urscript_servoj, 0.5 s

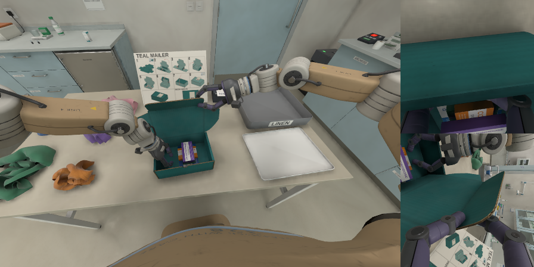R joints 88 44 -92 90 -24 30 76, 496 -80 254, 16 91 -39, 13 37 92, 7, tips 0 -11 143, 0 13 144. L joints 94 11 -120 90 -43 1 -13, 418 66 21, 9 -28 -96, 99 -2 10, 19, tips 0 18 146, 0 -18 147. Torso joints 496. Base. Head -10 50. Camera 98 -14 560, 63 -11 -77, -17 -99 0
servoj([1.5385, 0.7645, -1.5999, 1.5686, -0.4253, 0.5174, 1.3289]) # right
rq_move(241) # right
set_thumb([0.000, -0.011, 0.143]) # right
set_index([0.000, 0.013, 0.144]) # right
servoj([1.6491, 0.1985, -2.0975, 1.5623, -0.7583, 0.0205, -0.2243]) # left
rq_move(216) # left
set_thumb([0.000, 0.018, 0.146]) # left
set_index([0.000, -0.018, 0.147]) # left
set_torso([0.496])
set_base([0.000, 0.000, 0.0000])
set_head([-0.1730, 0.8744])

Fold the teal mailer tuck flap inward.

servoj([1.4924, 0.7852, -1.6280, 1.6123, -0.3826, 0.4817, 1.1960]) # right
rq_move(255) # right
set_thumb([0.000, 0.003, 0.136]) # right
set_index([0.000, -0.014, 0.132]) # right
servoj([1.6487, 0.1982, -2.0981, 1.5605, -0.7580, 0.0206, -0.2255]) # left
set_index([0.000, -0.018, 0.146]) # left
set_base([0.000, 0.000, 0.0002])
